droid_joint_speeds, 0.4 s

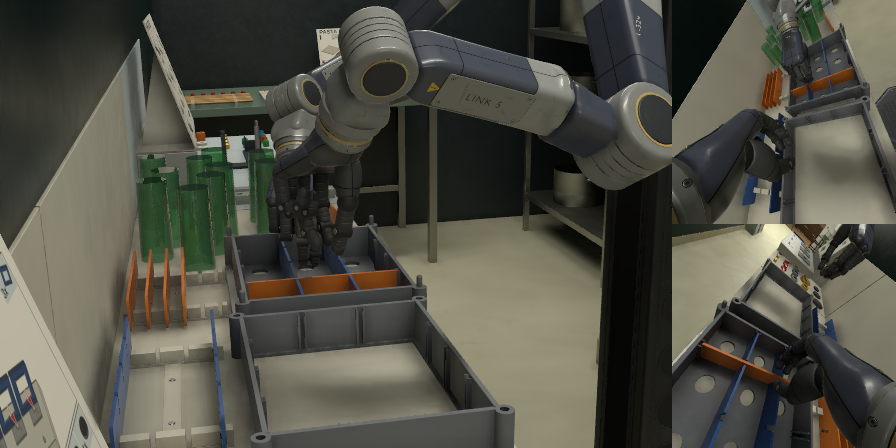R joints 22 48 -87 73 74 -47 -41, 454 61 88, 2 6 -100, 14 99 6, 15, tips 15 32 124, 23 62 125, 7 62 125, -10 40 66, -22 39 59. L joints 65 44 -51 79 70 -96 -70, 466 335 191, 0 0 -100, -42 91 0, 15, tips 15 -32 124, 24 -62 125, 6 -61 125, -10 -40 66, -22 -39 60. Torso joints 722. Base. Camera 609 1262 475, -15 -95 -27, -99 17 -3

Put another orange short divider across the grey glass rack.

[0.25, -0.18, 0.01, 0.08, -0.41, 0.34, 0.53, 0.85, 0.000, 0.000, 0.000, 0.000, 0.000, 0.000, 0.000, 0.000, 0.000, 0.000, 0.000, 0.000, 0.000, 0.000, 0.000, 0.00, 0.00, 0.00, 0.00, 0.00, 0.00, 0.00, 0.85, 0.000, 0.000, 0.000, 0.000, 0.000, 0.000, 0.000, 0.000, 0.000, 0.000, 0.000, 0.000, 0.000, 0.000, 0.000, -0.001, 0.000, 0.000, 0.000]
